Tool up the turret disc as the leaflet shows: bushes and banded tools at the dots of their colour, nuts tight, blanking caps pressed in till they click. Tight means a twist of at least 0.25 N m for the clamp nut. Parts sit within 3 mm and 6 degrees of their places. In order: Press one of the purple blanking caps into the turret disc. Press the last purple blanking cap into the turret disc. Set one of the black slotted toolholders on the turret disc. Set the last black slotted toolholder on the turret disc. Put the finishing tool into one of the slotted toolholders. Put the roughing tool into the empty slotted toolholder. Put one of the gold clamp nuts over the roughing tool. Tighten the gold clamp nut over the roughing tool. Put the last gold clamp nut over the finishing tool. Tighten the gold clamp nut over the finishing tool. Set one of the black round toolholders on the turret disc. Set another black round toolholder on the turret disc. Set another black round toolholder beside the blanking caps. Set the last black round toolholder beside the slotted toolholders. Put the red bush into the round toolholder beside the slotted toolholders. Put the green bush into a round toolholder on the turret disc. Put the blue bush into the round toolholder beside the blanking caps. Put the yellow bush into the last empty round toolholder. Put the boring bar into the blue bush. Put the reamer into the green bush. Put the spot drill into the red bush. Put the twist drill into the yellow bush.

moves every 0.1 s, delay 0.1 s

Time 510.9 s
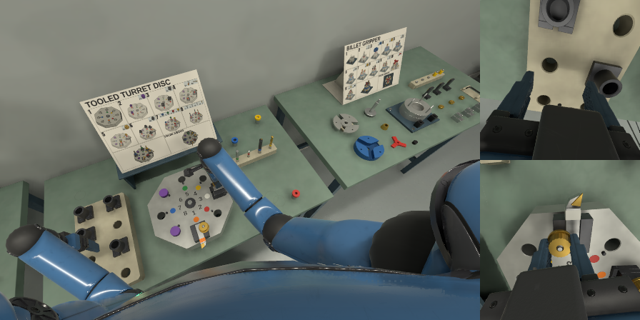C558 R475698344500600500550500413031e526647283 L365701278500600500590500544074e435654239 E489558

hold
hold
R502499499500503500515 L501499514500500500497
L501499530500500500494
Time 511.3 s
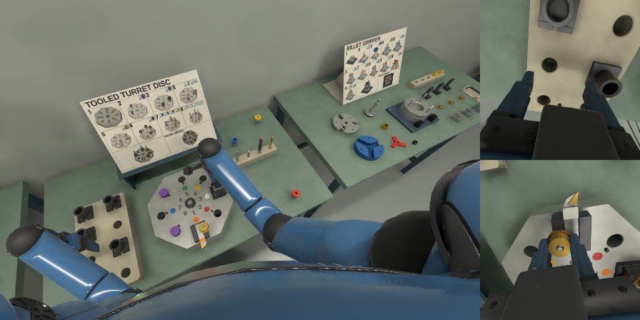C558 R475698344500600500545500411031e526647282 L365701278500600500590500544074e435654239 E489558

R502498499 L501499545
L502500555500500500495
R500498501 L502500559
R500496501 L502499560501500500496
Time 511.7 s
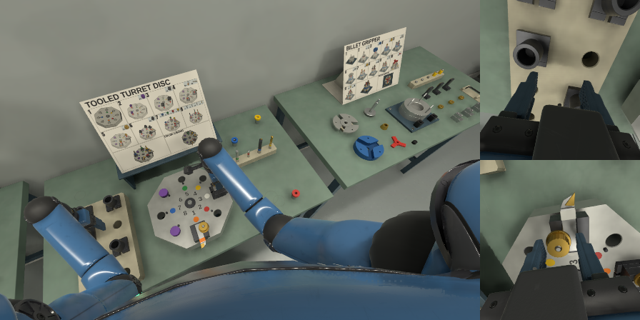C558 R476697344500600500543500410046e526647283 L366701300499600500590501544064e427652247 E489558

R502485501 L501499560
R509475500 L501499556
R530478500 L501499544
R552487499 L501499530
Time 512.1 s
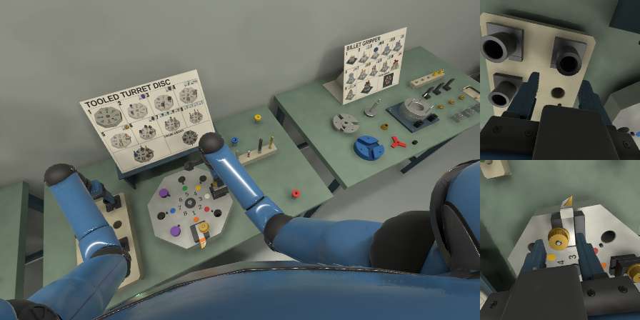C558 R479690344500600501543501410046e527647282 L367701325500600500590500544060e419646262 E489558

R563496499 L502498515
R565502499 L502498504500500500497
R564504499 L500499500500500500497
R563505500
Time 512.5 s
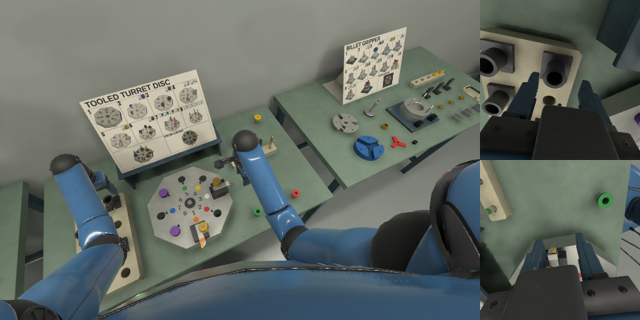C558 R506688344499600501543501410046e538651276 L367701331500600500590500544060e416643268 E489558

R562506500 L499501499500500500497
R559505500
R548504500
R534503499 L500499500
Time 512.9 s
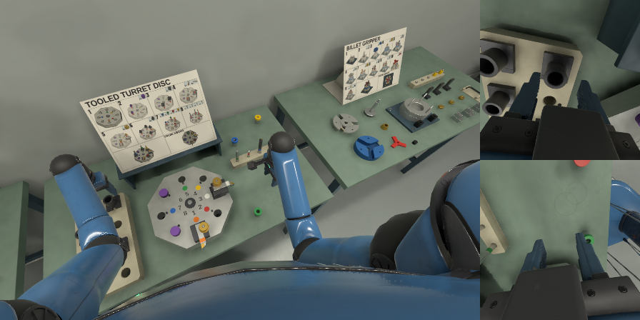C558 R532690344499600500543501410046e546653269 L367701331500600500590500544057e417643268 E489558

R518501500
hold
hold
hold
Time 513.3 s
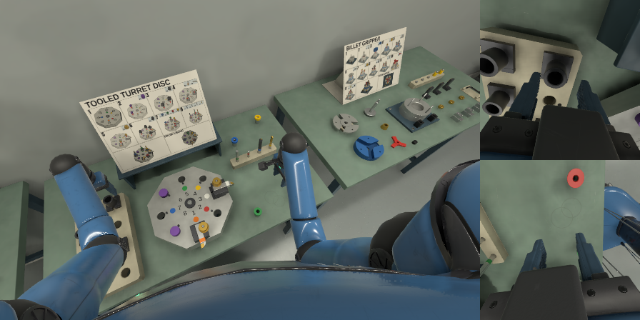C558 R539691344500600500543500410046e548654267 L367701331500600500590500544057e416643268 E489558

L498508497
L497517494501500499500
L498523495
L499525499500500500500
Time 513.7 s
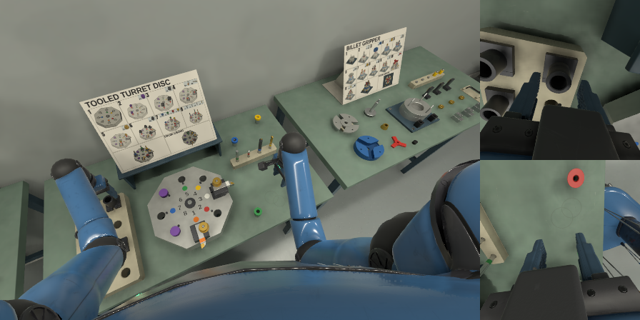C558 R539691344500600500543500410046e548654267 L366705330500600500590500544057e416643267 E489558

R500500500 L500521500
L500515500
hold
L500501500
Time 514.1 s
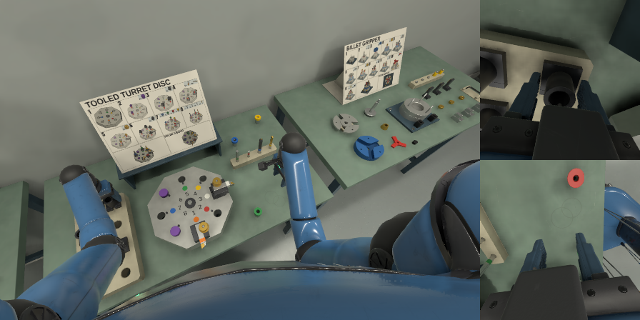C558 R539691344500600500543500410046e548654267 L366715329500600500590500544057e416643268 E489558

hold
L501500499500500500470
hold
hold
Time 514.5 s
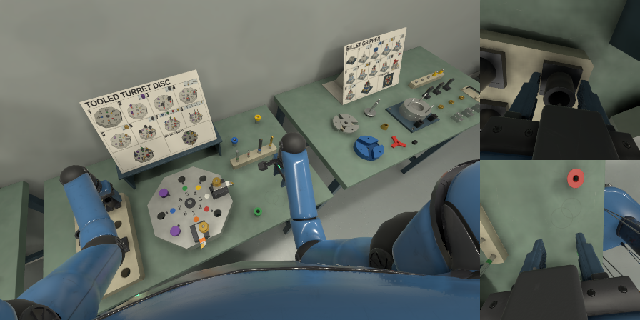C558 R539691344500600500543500410046e548654267 L366715329500600500590500544057e415643268 E489558

hold
hold
hold
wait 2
L500486500
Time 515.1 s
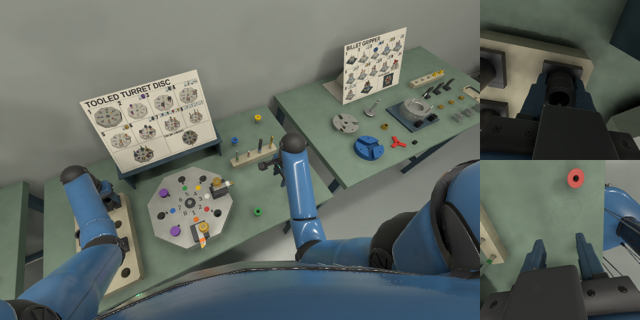C558 R539691344500600500543500410046e548654267 L366715329500600500590500544039e416643268 E489558

L500473500
L499462501
L503455501
L514454504501503500500
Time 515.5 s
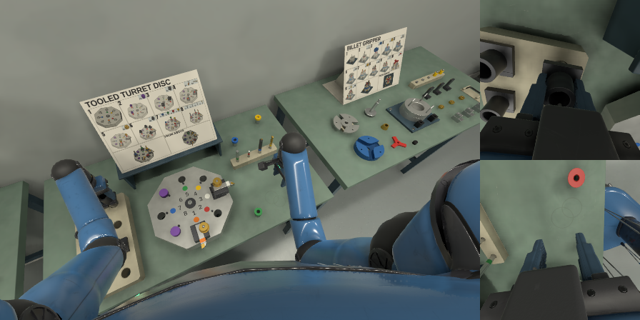C558 R539691344500600500543500410046e548654267 L366703329501600500590500544039e417644267 E489558

L526459508500506500500
L537470511500508500500
L544479513500509500500
L547485513500510500500
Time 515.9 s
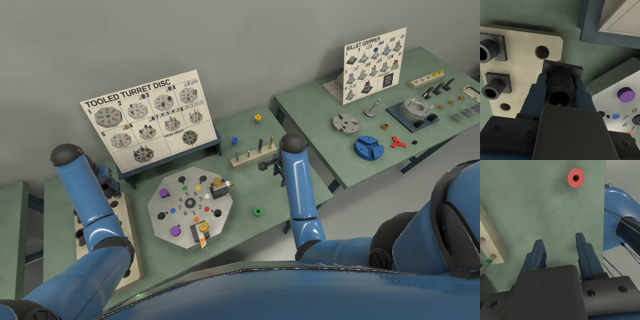C558 R539691344500600500543500410046e548654267 L379689333501600500594499535039e421645267 E489558

L548488513500510500500
L549491513501510500500
L549491513501511500500
L549491514501511500500
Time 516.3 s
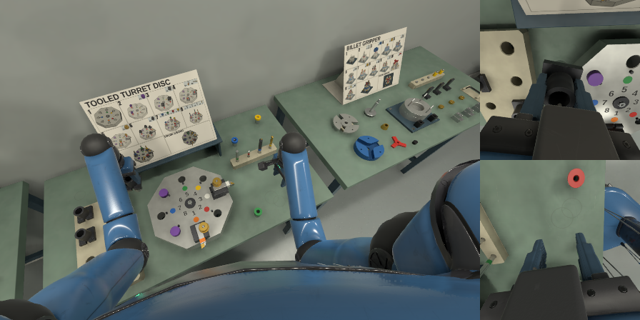C558 R539691344500600500543500410046e548654267 L400685339500600500598500520039e429647267 E489558

L549491515503510500500
L549491514502510500500
L549491513501511500500
L549491514502511500500
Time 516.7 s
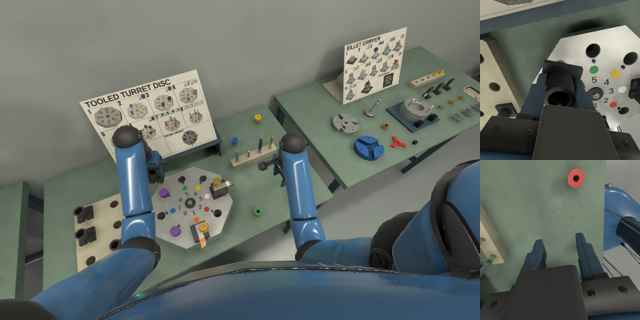C558 R539691344500600500543500410046e548654267 L419682344500600502600500506039e436647268 E489558

L548491514503510500500
L548493513501510500500
L548497512498511500500
L546506512497513500500
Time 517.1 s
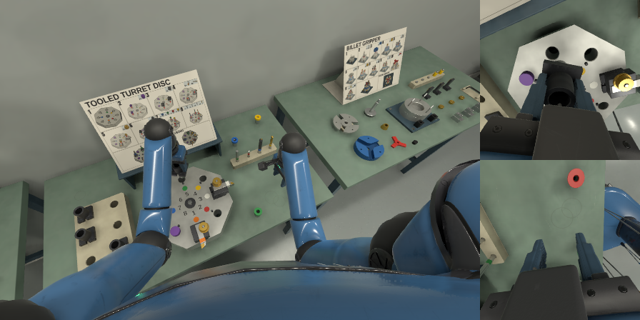C558 R539691344500600500543500410046e548654267 L441680350500600504599500489039e443646272 E489558

L541514510497513500500
L526519506498511499500
L512519503500508499500
L503510500
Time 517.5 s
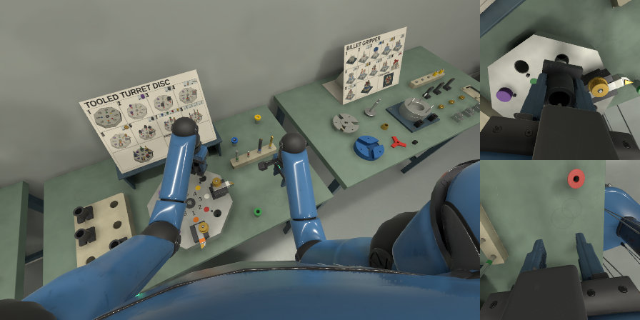C558 R539691344500600500543500410046e547654267 L458688355501600499595499470039e448643276 E489558

L499501499
hold
hold
hold
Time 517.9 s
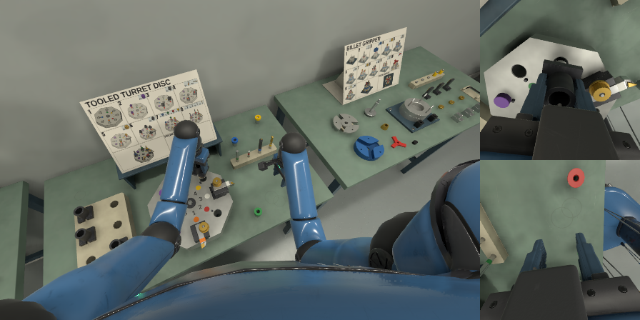C558 R539691344500600500543500410046e548654267 L459690355501600500595499468039e449644276 E489558

hold
hold
L501496499
hold
hold
